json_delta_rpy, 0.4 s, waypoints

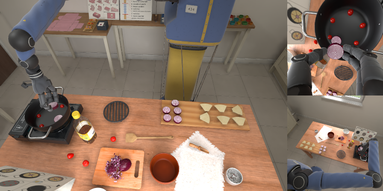R 768 -766 244, 19 6 -98, -92 -32 -20, 46, tips 0 -35 176, 15 33 178, -15 34 178. Base. Camera 1222 -151 970, -63 -13 -77, -17 98 -3

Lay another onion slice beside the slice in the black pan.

{"arm": {"position": {"x": 54.6, "y": -47.3, "z": -11.5}, "rotation": {"roll": 0.2, "pitch": -1.7, "yaw": -3.1}, "grip": 0.20, "thumb": {"thumb_x": 0.0, "thumb_y": 3.8, "thumb_z": -0.8}, "index": {"index_x": 0.0, "index_y": -1.9, "index_z": -1.0}, "middle": {"middle_x": 0.0, "middle_y": -3.2, "middle_z": -0.7}}}
